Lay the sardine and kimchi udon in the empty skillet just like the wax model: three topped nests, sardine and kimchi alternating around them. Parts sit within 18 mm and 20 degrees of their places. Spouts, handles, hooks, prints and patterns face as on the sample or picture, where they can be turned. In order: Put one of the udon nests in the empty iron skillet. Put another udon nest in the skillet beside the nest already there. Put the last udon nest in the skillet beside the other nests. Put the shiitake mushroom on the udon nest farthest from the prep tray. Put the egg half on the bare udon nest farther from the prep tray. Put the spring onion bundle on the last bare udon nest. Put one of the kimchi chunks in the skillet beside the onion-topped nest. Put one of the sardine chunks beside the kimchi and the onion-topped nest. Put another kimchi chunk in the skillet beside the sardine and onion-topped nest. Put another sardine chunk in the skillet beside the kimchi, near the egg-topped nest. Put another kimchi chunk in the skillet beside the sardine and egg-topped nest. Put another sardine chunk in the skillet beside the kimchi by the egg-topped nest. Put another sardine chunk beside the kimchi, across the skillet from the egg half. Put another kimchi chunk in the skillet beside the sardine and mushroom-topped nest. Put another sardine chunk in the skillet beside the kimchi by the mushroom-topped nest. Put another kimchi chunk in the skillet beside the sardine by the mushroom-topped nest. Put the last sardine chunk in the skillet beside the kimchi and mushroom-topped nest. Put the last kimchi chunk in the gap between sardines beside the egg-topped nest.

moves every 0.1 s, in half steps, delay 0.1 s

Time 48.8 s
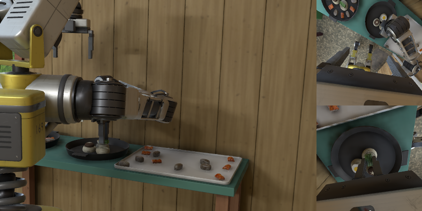C509 R452594613500600500466500406018e505551566 L428514593500600500600500493110e368487564

R500516500500500500510
R500508500500500500509
hold
hold
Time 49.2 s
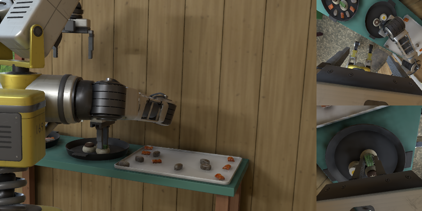C509 R451598613500600500465500406027e505553566 L428514593500600500600500493110e368487564

hold
hold
R500486500
R504472501
R528460501
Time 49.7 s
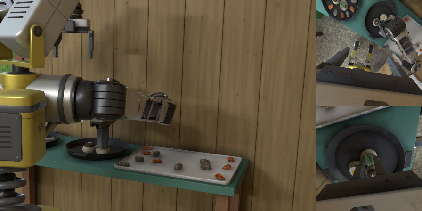C509 R452596613500600500465500406027e505552566 L428514593500600500600500493110e368487564

R555460499500500500509
R584470502
R603486501500498500500
R613496500
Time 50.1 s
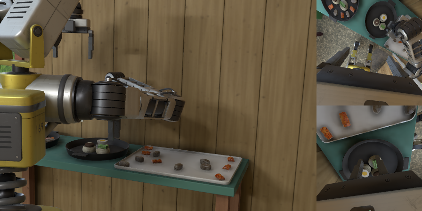C509 R465589614500600500465500406036e511549562 L428514593500600500600500493110e368487564

R611502500
R604508501
R590516502
R556524501
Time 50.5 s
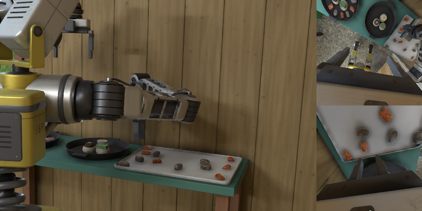C509 R488590614499600500466500406036e523547553 L428514593500600500600500493110e368487564

R523530500
R504526501
R500516500
R498508501
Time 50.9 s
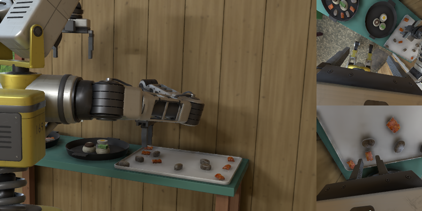C509 R493595614500600500466500406036e525549550 L428514593500600500600500493110e368487564

hold
R500500500
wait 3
R500510500500498500500
R502522499500498500497
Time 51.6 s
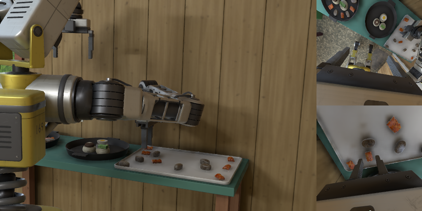C509 R493596614500600500466500406036e525549550 L428514593500600500600500493110e368487564

R502528499500498500500
R502526499500498500497
R500520500
R500514500500500500497
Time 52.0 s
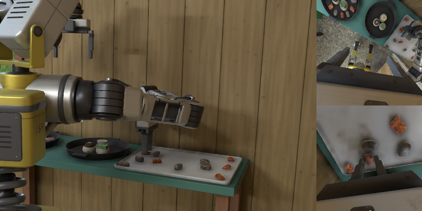C509 R493601614500600500468500405030e525551549 L428514593500600500600500493110e368487564

R500508500
R500502500500500500497
hold
R500500500500500500497
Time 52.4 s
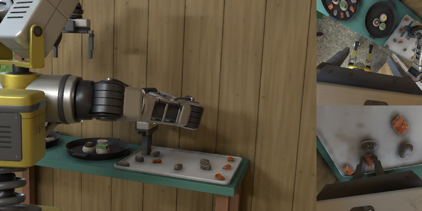C509 R493603614500600500468500405024e525552549 L428514593500600500600500493110e368487564

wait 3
R500488500
R497474499
R489454500
R476444498
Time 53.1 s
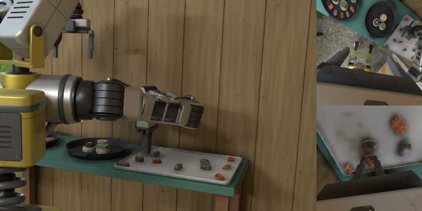C509 R493600614500600500468500405024e525551549 L428514593500600500600500493110e368487564

R444448499500502500500
R418466498
R403492497500502500500
R405514496
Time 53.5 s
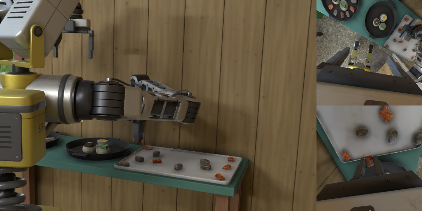C509 R482590613500600500467500406024e522548554 L428514593500600500600500493110e368487564

R427538497500502500500
R455554499
R480550499
R494536500
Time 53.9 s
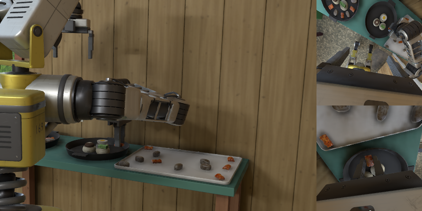C509 R467597613500600500466500406024e514552559 L428514593500600500600500493110e368487564

R498522501
R500514500500500500510
hold
hold
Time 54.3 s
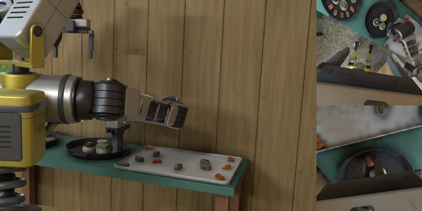C509 R466602613500600500466500406026e514554559 L428514593500600500600500493110e368487564

R500500500
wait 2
R500488500
R501474497500502500500
R509454490500508500500
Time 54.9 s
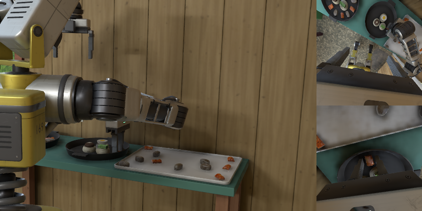C509 R466601613500600500465500406034e514554559 L428514593500600500600500493110e368487564

R520442480500516500500
R538448463500524500500
R554466444500532500500
R564484435498536501500
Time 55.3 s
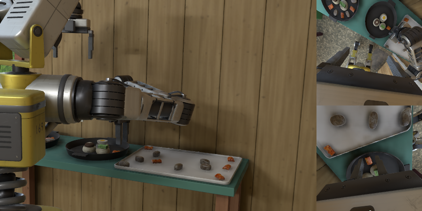C509 R473590605500600501450500413034e522550553 L428514593500600500600500493110e368487564

R565498432498538501500
R562506435500536500500
R554512444500530500500
R532522465498518501500
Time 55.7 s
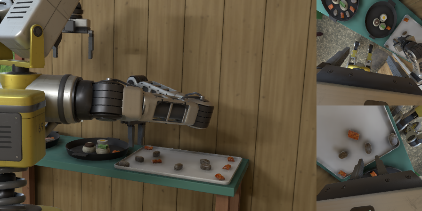C509 R485590593500600501431500427034e531549542 L428514593500600500600500493110e368487564

R512528487
R502524499
R500516500
hold
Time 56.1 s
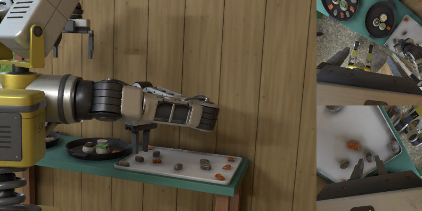C509 R488595590499600500427499431034e535550536 L428514593500600500600500493110e368487564

hold
hold
R501510502500496500500
R501522502500494500497
R500528500500494500500
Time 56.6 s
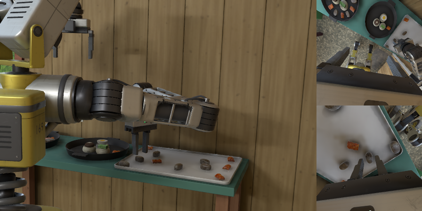C509 R488597590500600500429500430034e535551536 L428514593500600500600500493110e368487564

R499526498500496500497
R500522500
R500514500500500500497
R500506500
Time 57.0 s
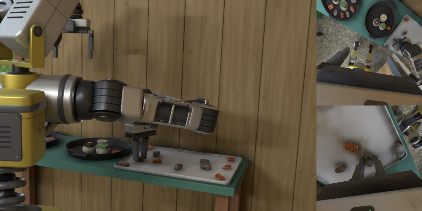C509 R488602590500600500430500428028e535552535 L428514593500600500600500493110e368487564

R500502500500500500497
hold
R500500500500500500497
hold
hold
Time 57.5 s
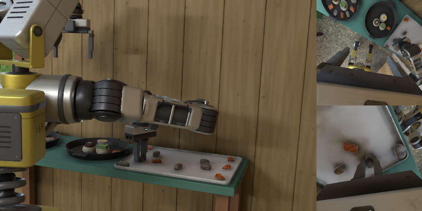C509 R488603590500600500430499428021e535552535 L428514593500600500600500493110e368487564

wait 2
R500488500
R498474501
R488454507500502500500
R471440515500504500500
R444448527500506500500
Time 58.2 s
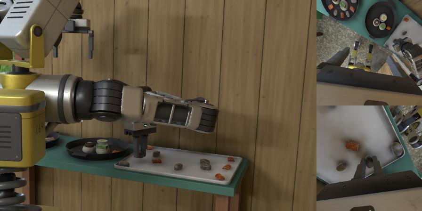C509 R486596591499600500430499429021e533550539 L428514593500600500600500493110e368487564

R421468539500508500500
R407492544500510500500e437498580
R409510543500510500500e437494572
R426534535502508499500
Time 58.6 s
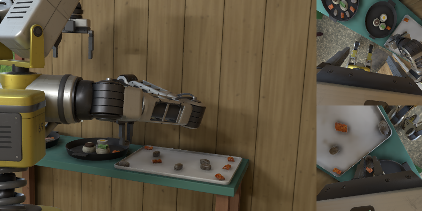C509 R472590598499600500426499433021e524550551 L428514593500600500600500493110e368487564

R449554525502506499500
R474554511
R493538505
R500524500
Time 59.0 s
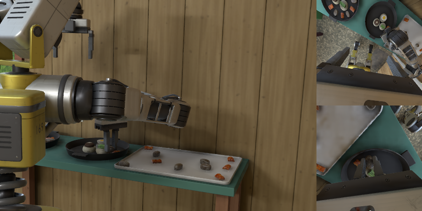C509 R460599603500600500423500436021e516553558 L428514593500600500600500493110e368487564

R500514500501500502508
R500508500
R500502500500500500500
hold
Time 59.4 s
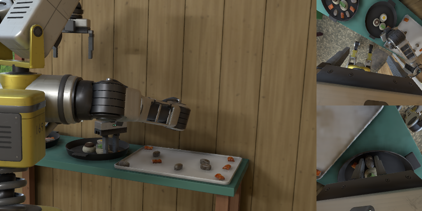C509 R460603603499600500423500436029e516555557 L428514593500600500600500493110e368487564

hold
hold
R500488500
R504472499
R514452493500502500500
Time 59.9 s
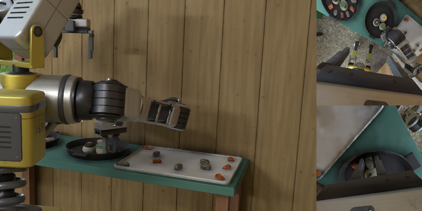C509 R460602603500600500423500436029e516555558 L428514593500600500600500493110e368487564

R528440484500506500504
R555450470500510500500
R580470456500510500500
R594486449498512501500
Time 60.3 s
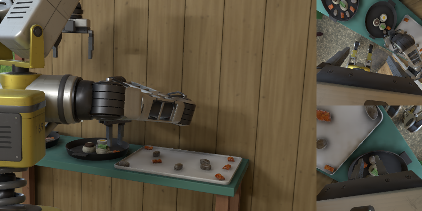C509 R466591600500600501421500439033e521550554 L428514593500600500600500493110e368487564

R594496447498512501500
R594500447500512500500
R596500446499512498500
R596500446499512498500
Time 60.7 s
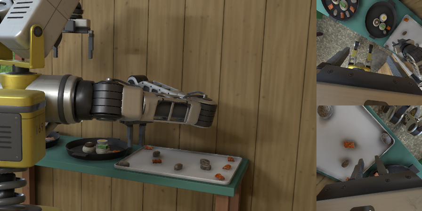C509 R486589589499600501416500446033e535547536 L428514593500600500600500493110e368487564

R594500447500512500500
R594502447498512501500
R596500448498512501500
R596500448500512500500
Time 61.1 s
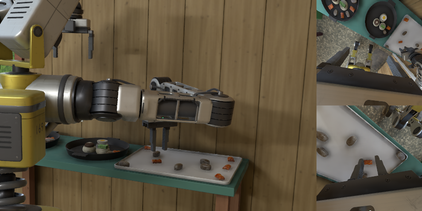C509 R507589578500600500411500454033e543542515 L428514593500600500600500493110e368487564

R596500446500514500500
R594500447499514498500
R594500447499512498500
R594500447500512500500e490476436
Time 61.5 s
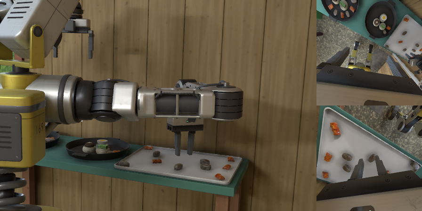C509 R527589566500600500407500463033e544534496 L428514593500600500600500493110e368487564

R594502447500512500500
R587506452500512500500
R574514458499510498500
R544522476
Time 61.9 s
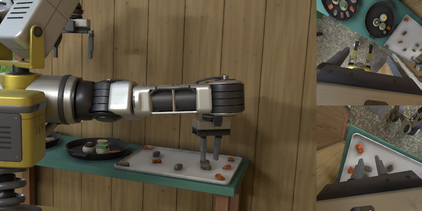C509 R547590555499600500404500471033e542529483 L428514593500600500600500493110e368487564

R518528491
R504522499500500500500
R500514500
R498506501
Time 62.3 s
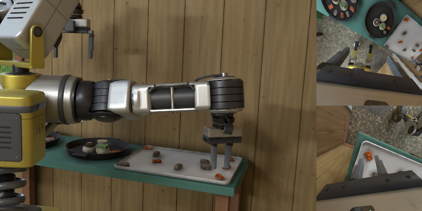C509 R553595552500600500404500473033e541528482 L428514593500600500600500493110e368487564

hold
hold
hold
R499512503500504500500
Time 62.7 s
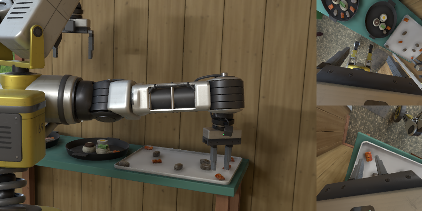C509 R552596552500600501404500473033e541528482 L428514593500600500600500493110e368487564

R499522504500508500500
R499528504500508500500
R501526502500506500497
R500520500500502500496
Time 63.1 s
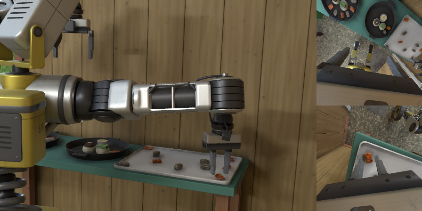C509 R552600553500600500402500478033e541528483 L428514593500600500600500493110e368487564

R500514500
R500508500500500500497
hold
R500500500500500500497
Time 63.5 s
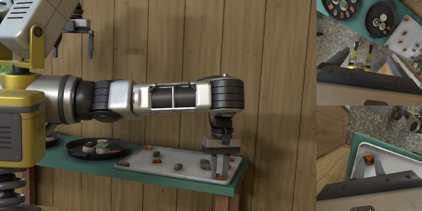C509 R552603553500600500402500478026e542529484 L428514593500600500600500493110e368487564

hold
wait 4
R500488500
R498472501
R488452507
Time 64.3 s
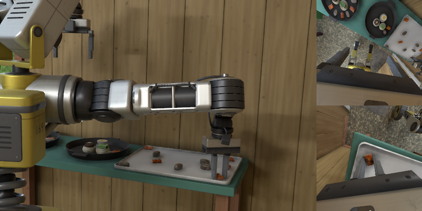C509 R552602553500600500402500478024e542528484 L428514593500600500600500493110e368487564

R469440515
R442450527500502500500
R416470539
R405486543
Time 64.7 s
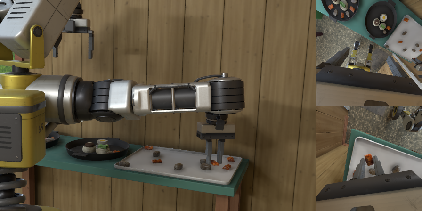C509 R546591556500600501402500479024e542528484 L428514593500600500600500493110e368487564

R401496544
R402500546498502501500
R400502547
R402502546
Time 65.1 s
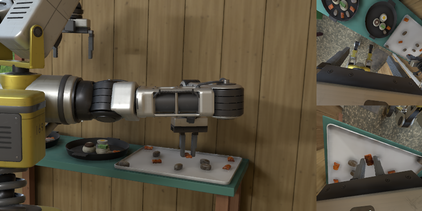C509 R525589565500600500402500480024e544534496 L428514593500600500600500493110e368487564

R402500546e498534588
R402498546503502501500
R400498547
R401502544500502500500
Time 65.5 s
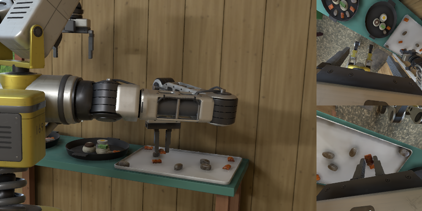C509 R501589576500600501402500481024e542543520 L428514593500600500600500493110e368487564

R402500546
R402500546
R402500546501502502500
R402500546
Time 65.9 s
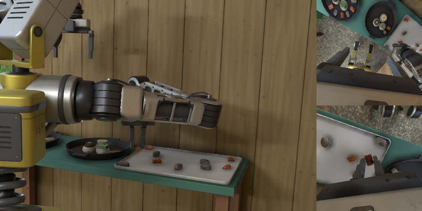C509 R483589585500600500402500481024e535548536 L428514593500600500600500493110e368487564

R401502544
R401506544500500500500
R405514543500502500500e426492571
R424534536e444490550
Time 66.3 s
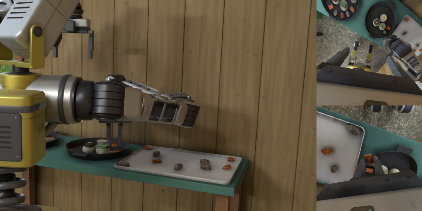C509 R459590595500600500402500482024e516550558 L428514593500600500600500493110e368487564

R449552525e460504529
R475552513
R491540505
R500526500
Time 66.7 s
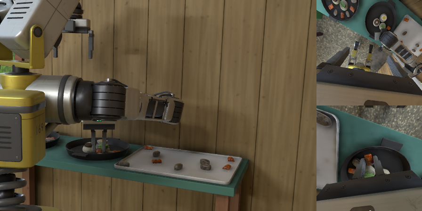C509 R450599600500600500401500483024e511552562 L428514593500600500600500493110e368487564

R501516497500500500505
R502506499
hold
hold
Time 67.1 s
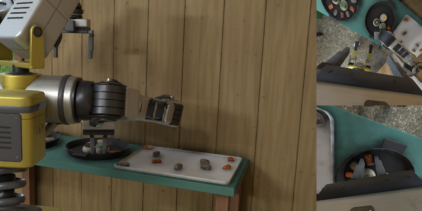C509 R450603600500600500401500483029e511553562 L428514593500600500600500493110e368487564

R500500500
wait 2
R500488500
R502472499
R515450499500496500500
R535438496500492500504
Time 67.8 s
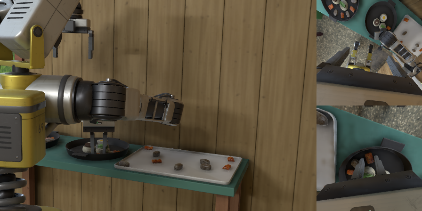C509 R451597600500600500402500482029e512551562 L428514593500600500600500493110e368487564

R567448491500486500500
R593470486500482500500
R607488485500480500500
R610496486500480500500
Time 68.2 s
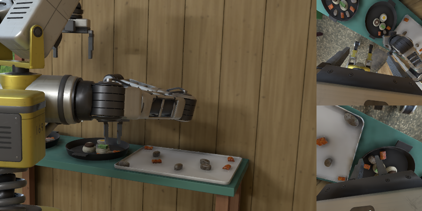C509 R465590598500600500404500472033e520547556 L428514593500600500600500493110e368487564

R610500486500480500500
R610500486500482500500
R610502486499482498500
R610500486499480498500
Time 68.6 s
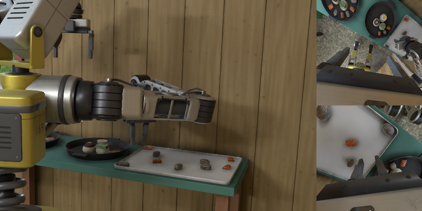C509 R489589595499600501409500459033e533545541 L428514593500600500600500493110e368487564

R610500486500480500500
R609500484500480500500
R609500484500480500500
R610500486500480500500
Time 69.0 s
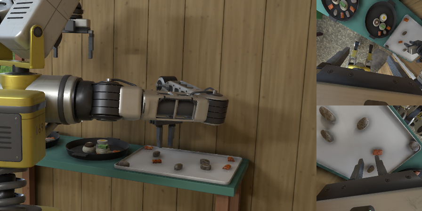C509 R512589592499600500416500446033e540543527 L428514593500600500600500493110e368487564

R610500486499480498500
R608502487499480498500
R602506487500482500500
R589512487500484500500
